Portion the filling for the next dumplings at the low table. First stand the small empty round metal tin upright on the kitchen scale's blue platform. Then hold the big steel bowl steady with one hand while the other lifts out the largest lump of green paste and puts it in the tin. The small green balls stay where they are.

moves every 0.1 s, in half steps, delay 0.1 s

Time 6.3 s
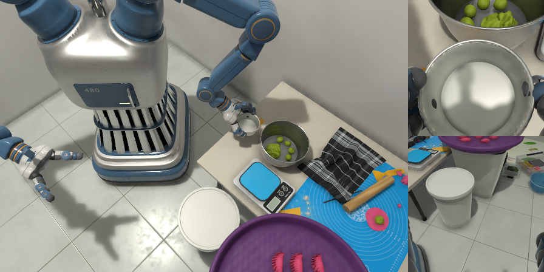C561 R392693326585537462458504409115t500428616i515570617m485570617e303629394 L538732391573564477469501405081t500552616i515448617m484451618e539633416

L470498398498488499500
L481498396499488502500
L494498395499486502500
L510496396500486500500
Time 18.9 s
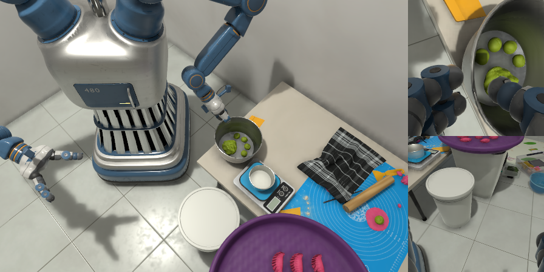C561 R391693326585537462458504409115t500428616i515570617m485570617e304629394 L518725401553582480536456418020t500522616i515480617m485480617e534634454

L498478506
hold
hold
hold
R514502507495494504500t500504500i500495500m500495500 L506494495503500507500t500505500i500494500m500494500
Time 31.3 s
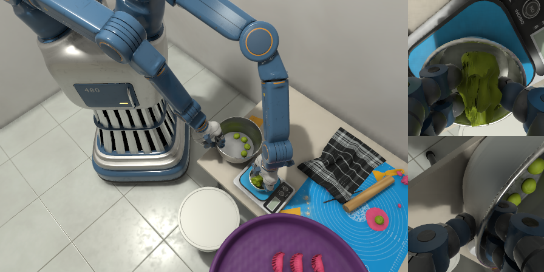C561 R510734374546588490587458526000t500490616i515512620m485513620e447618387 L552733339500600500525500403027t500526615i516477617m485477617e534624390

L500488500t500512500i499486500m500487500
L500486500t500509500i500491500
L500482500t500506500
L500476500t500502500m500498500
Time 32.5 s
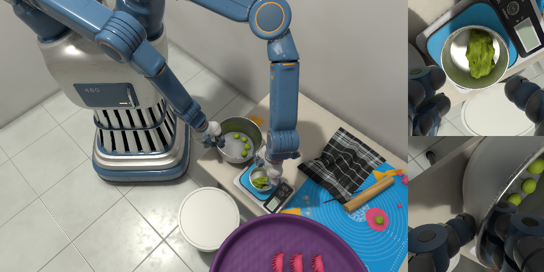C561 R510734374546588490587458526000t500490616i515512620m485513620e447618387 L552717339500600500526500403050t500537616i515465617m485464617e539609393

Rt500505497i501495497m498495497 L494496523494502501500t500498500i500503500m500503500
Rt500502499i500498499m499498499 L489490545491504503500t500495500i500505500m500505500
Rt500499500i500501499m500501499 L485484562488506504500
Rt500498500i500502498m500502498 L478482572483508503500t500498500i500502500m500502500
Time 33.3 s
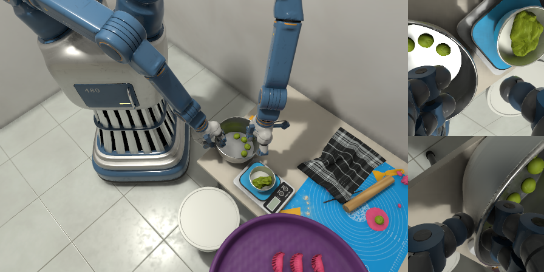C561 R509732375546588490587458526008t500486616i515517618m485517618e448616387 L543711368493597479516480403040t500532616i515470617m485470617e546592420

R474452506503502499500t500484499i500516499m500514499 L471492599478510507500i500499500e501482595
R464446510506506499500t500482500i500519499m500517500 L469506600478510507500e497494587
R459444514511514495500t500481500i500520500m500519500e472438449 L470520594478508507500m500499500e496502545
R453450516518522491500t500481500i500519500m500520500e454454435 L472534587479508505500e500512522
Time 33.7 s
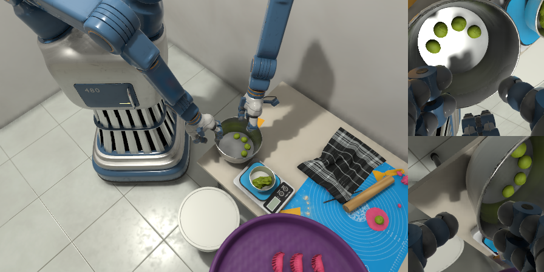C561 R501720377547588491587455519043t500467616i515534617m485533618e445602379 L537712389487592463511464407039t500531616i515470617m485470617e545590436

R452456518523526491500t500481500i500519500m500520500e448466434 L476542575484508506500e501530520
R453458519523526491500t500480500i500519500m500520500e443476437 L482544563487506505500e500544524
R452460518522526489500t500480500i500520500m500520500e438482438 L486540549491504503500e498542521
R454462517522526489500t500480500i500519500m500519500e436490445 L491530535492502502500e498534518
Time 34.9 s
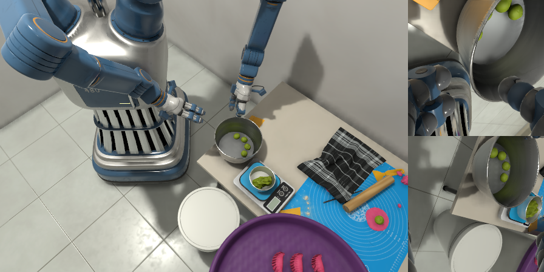C561 R480703384558582498577445469115t500428615i515571617m485570617e418595354 L532724406481586452508453412040t500532616i515469617m485469617e545601443

hold
hold
R500502500
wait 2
R499500502
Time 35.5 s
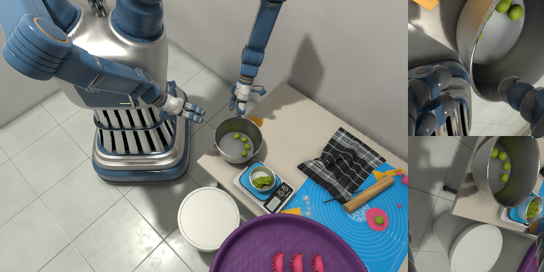C561 R480703384558582499577445469115t500428616i515570617m485570617e418595354 L532724406481586452508453412040t500532616i515469617m485469617e545601443

hold
hold
L501516496t500496500i500505500m500504500
L500532490
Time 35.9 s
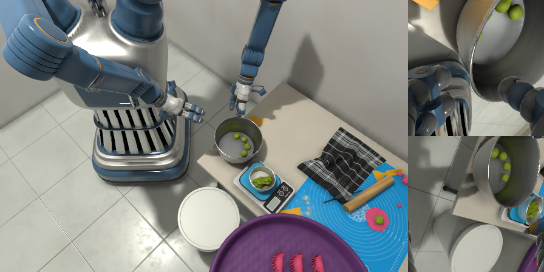C561 R480703384558582499577445469115t500428616i515570617m485570617e418595354 L532725406481586452508453412039t500531616i515470617m485470617e545602442

L498540489t500496500i500505500m500504500
L501540488t500496500i500505500m500505500
L500534490t500496500i500505500
L500526493t500496500i500505500m500505500
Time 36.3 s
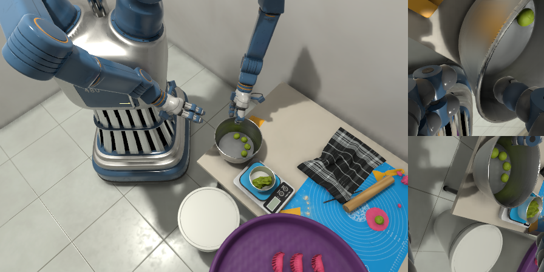C561 R480703384558582499577445469115t500428616i515570617m485570617e418595354 L532734403481586452508453412029t500526616i515476618m485475617e545611440

L499514497t500496500i500505500m500505500
L500504500t500496500i500506500m500505500
Lt500496500i500506500m500505500
Lt500495500i500506500m500505500
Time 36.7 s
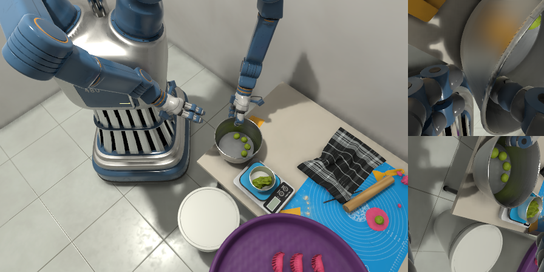C561 R480703384558582499577445469115t500428616i515570617m485570617e418595354 L532736403481586452508453412019t500522616i515481618m485480617e545612440

Lt500495500i500506499m500505500
Lt500495500i500507502m500505500
Lt500495500i500507502m500506500
Lt500495500i500508500m500507502
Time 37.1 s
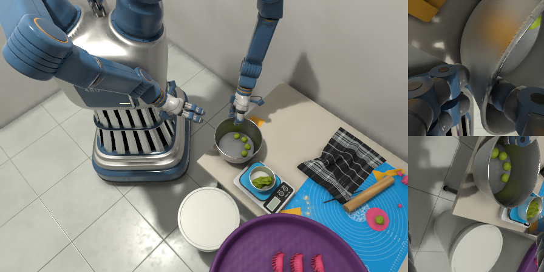C561 R480703384558582499577445469115t500428616i515570617m485570617e418595354 L532736403481586452508453412009t500516616i515487620m485485618e544612440

Lt500495500m500507502
Lt500501500m500507500
Li500501500m500507498
L500498500t500490494i500508496m500509495
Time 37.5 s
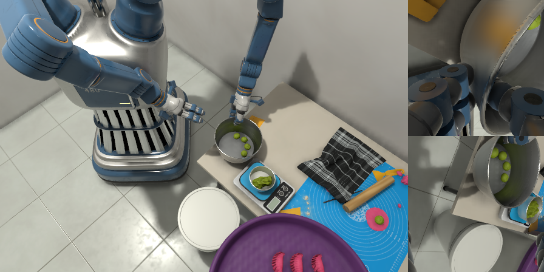C561 R480703384558582499577445469115t500428616i515570617m485570617e418595354 L532736403481586452508453412004t500516617i515490620m485490620e544612440

L500486500t500481487i500516491m500514491
L502476501t500479485i500517489m500514490
L514474507t500483488i500515490m501512492
L529476515t500484489
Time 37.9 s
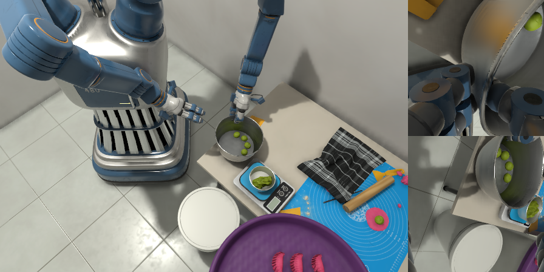C561 R480703384558582499577445469115t500428616i515570617m485570617e418595354 L533732403481586453508453412000t500512615i515491620m484491619e545608439

L542484524t500484487i500517488m501515490
L550494529t500482485i500520486m501517488
L556498531t500480484i500522485m501519487
L562500530
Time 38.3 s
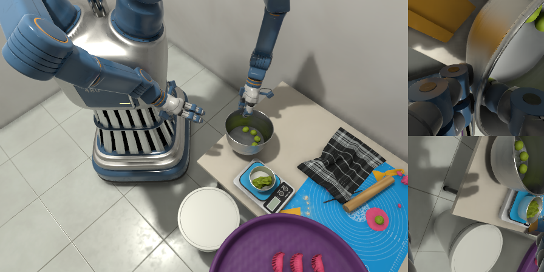C561 R480703384558582499577445469115t500428616i515570617m485570617e418595354 L543730409481586453508453412000t500511614i515491620m484492619e546606435

L566500521i500522484
L568498507
L567498490
L565500476
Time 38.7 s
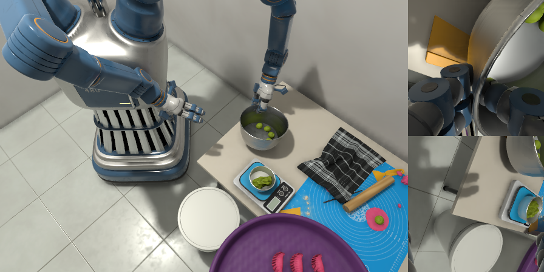C561 R480703384558582499577445469115t500428616i515570617m485570617e418595354 L558730411481586453508453412000t500511614i515492620m484491619e546610430

L559500467
L550498462
L543498462
L537500467
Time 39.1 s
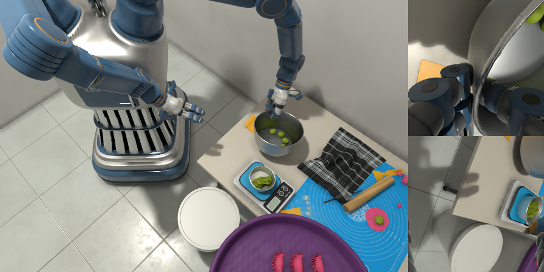C561 R480703384558582499577445469115t500428616i515570617m485570617e418595354 L570730403481586453508454412000t500511614i515492620m484491619e545615423

L531502473
L522506479
L515514488
L506520495
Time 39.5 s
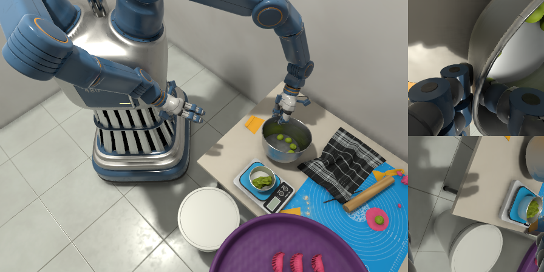C561 R480703384558582499577445469115t500428616i515570617m485570617e418595354 L575732399481586453508454412000t500511614i515492620m484491619e544621420

L504520498
L501516498t500482485i499523483m502519487
L499508502
hold
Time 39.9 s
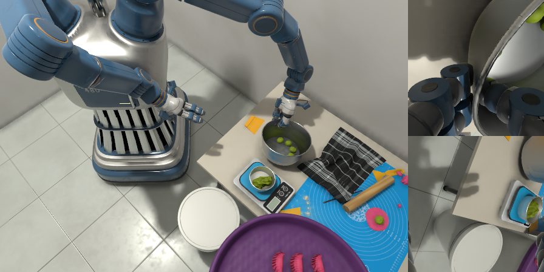C561 R480703384558582499577445469115t500428616i515570617m485570617e418595354 L576736398481586453508454412000t500511614i515492619m484492619e542625421

hold
hold
L499498497503500499500
L499498494508500498500
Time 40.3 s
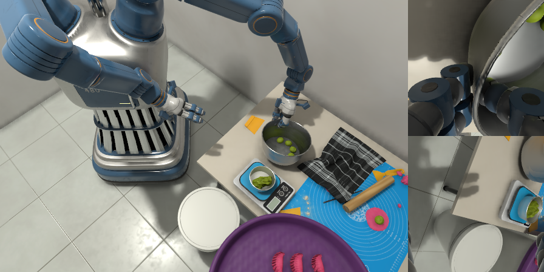C561 R480703384558582499577445469115t500428616i515570617m485570617e418595354 L576736398481587454508455411000t500511614i515492619m484492619e542625420

L499498494513502499500
L499496494516500498500
L499496494514500497500
L499496494513500499500
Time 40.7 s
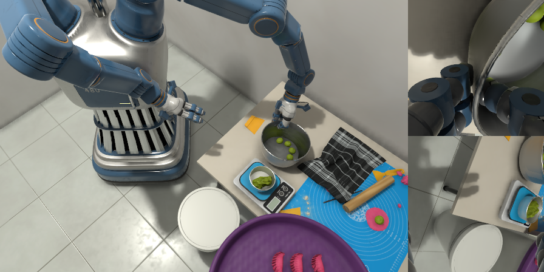C561 R480703384558582499577445469115t500428616i515570617m485570617e418595354 L575736397482592464507465407000t500511614i515492619m484492619e543621414

L499498494510500500500
L499498497508500498500
hold
hold
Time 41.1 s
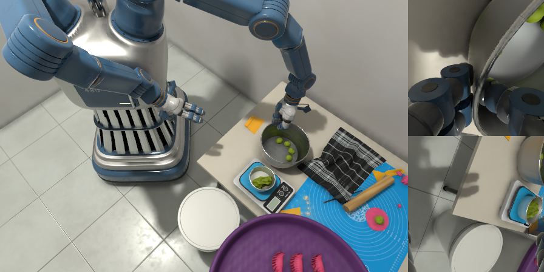C561 R480703384558582499577445469115t500428616i515570617m485570617e418595354 L575736396483594470507471404000t500511614i515492619m484492619e542620410

L500498500
hold
L500498500500500500500t500486490i499518488m502514491
Lt500495497i500507496m501505497
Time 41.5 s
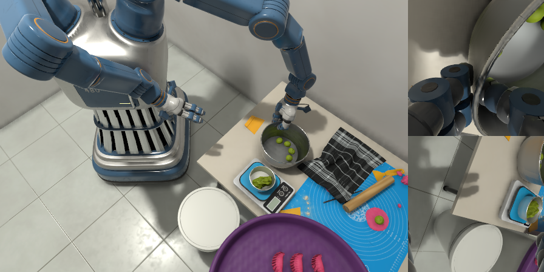C561 R480703384558582499577445469115t500428616i515570617m485570617e418595354 L575736396482594471507472404000t500511614i515492620m484492619e542620410

Lt500501500i500499499m500499499
Lt500501500i500496499m500496499
Lt500502499i500497497m500497497
L500498500t500502499i500495499m500495499
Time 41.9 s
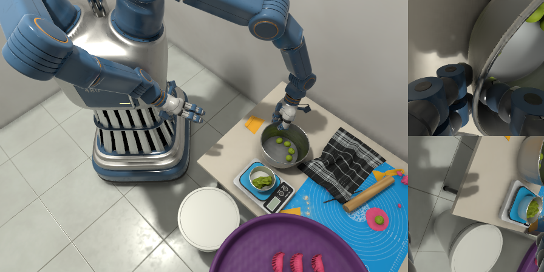C561 R480703384558582499577445469115t500428616i515570617m485570617e418595354 L575735396482594471507472404002t500513615i515489619m484489618e542620410

L499494502t500506500i500492499m500493498
L499484504t500512501i500487500m500488500
L500472510t500517501i500484500m501484500
L500458514t500519501i500481500m501481501
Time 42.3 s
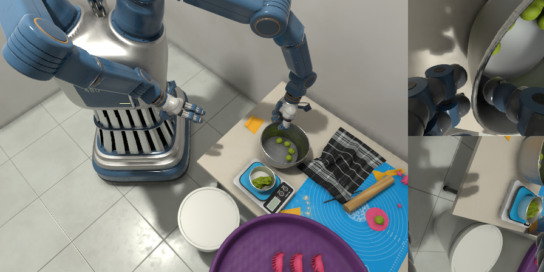C561 R480703384558582499577445469115t500428616i515570617m485570617e418595354 L575732397483594470507471404022t500523615i515479617m484479617e543616410

L498446521499502497500t500520501i500480500m500480501
L494440537502502489500t500520500i500479500m500479500
L489442555502500482500t500520500i500479500m500479500
L484448566504500476500t500520500i500479500m500479500
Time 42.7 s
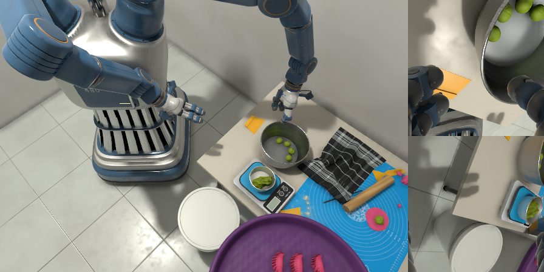C561 R480703384558582499577445469115t500428616i515570617m485570617e418595354 L574720405490595472504472404067t500546616i515457618m485457618e546598415

L483454571505502472500t500520500i500480500m500480500
L484458566504502473500t500519499i500480499m500481499
L484464559503502478500t500513500i500485499m500485499
L487474547502502482500m500490499
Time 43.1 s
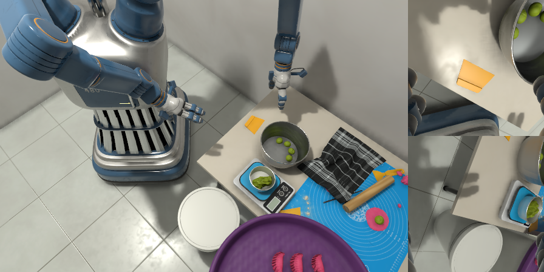C561 R480703384558582499577445469115t500428616i515570617m485570617e418595354 L570710420509596475498475403112t500568616i515433618m485434618e544583438

L491480535502502487500t500504499
L497486519
L499494504499500497500
hold
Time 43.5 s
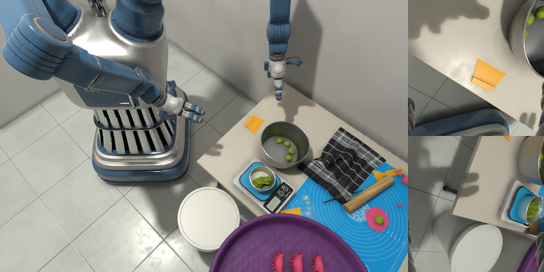C561 R480703384558582499577445469115t500428616i515570617m485570617e418595354 L569707424515596476496477403115t500572616i515430617m485429617e540582454

L499500502500500500500
hold
hold
hold
